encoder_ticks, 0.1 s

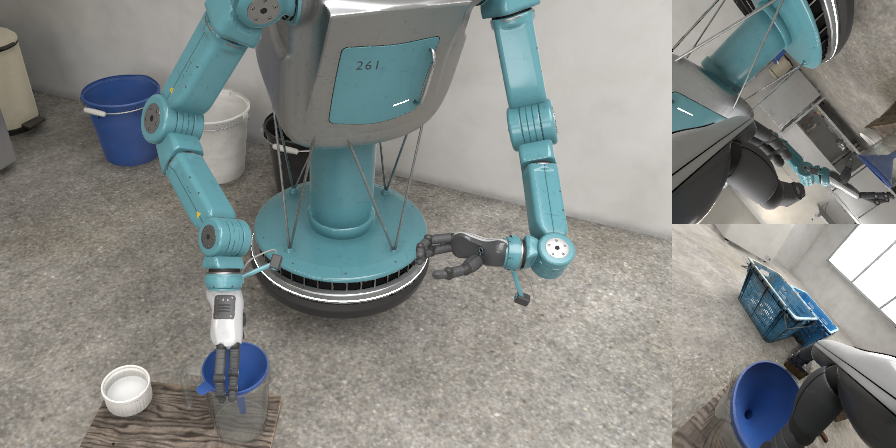R joints 4 31 -4 102 -1 -43 48, 479 -391 380, 6 -1 -100, 93 -37 6, 96, tips 15 -25 116, 21 117 119, 5 118 118. L joints 48 11 -38 52 112 -93 158, 466 -17 485, 17 -98 -3, 98 17 -4, 34, tips 15 -22 125, 21 -71 125, 5 -72 125. Torso joints 22. Camera 1203 -507 1201, -75 31 -59, 37 93 2
2090,2405,2003,3203,2037,1563,2590,96,15,-25,116,21,117,119,5,118,118,2595,2169,1616,2639,3322,986,3845,34,15,-22,125,21,-71,125,5,-72,125,22

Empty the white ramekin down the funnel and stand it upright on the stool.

2063,2438,2022,3274,2056,1505,2590,96,15,-24,116,21,121,116,5,118,118,2595,2169,1616,2639,3322,986,3845,34,15,-22,124,21,-71,125,5,-72,125,22
